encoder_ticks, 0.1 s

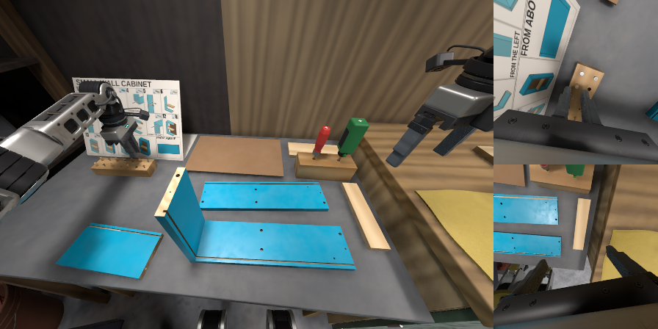R joints 129 73 -109 114 108 -102 -154, 361 -330 261, 0 0 -100, 26 -97 0, 110. L joints 71 36 -53 43 -120 95 -86, 580 404 82, 2 1 -100, -100 -7 -2, 20. Torso joints 387. Base. Head 0 44. Camera 122 0 463, 72 0 -70, 0 -100 0
3520,2873,803,3343,3275,887,296,110,2858,2463,1450,2540,686,3128,1073,20,387,0,0,2048,2048,2550

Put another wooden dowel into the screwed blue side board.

3520,2874,803,3343,3275,887,296,110,2840,2458,1446,2532,686,3105,1071,20,386,0,0,2048,2048,2549
